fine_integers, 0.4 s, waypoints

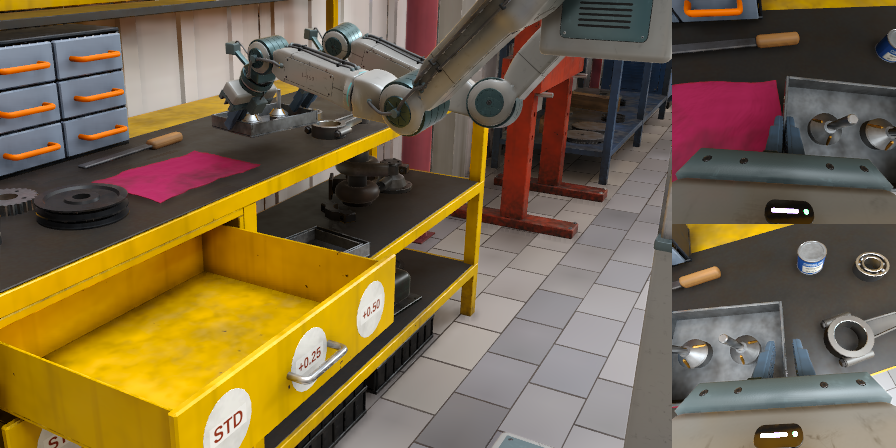R 791 -145 457, 64 -14 -76, -22 -98 0, 24. L 841 45 444, 62 -15 -77, -21 -98 2, 3. Camera -220 1315 816, 50 -80 -35, -85 -53 0
79104,-14545,45718,28613,-3140,10678,2409,84076,4530,44434,28562,-2978,10349,342

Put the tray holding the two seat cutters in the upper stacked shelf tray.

79751,-14660,44622,28605,-3128,10656,2409,83981,4515,44654,28393,-2859,10313,7
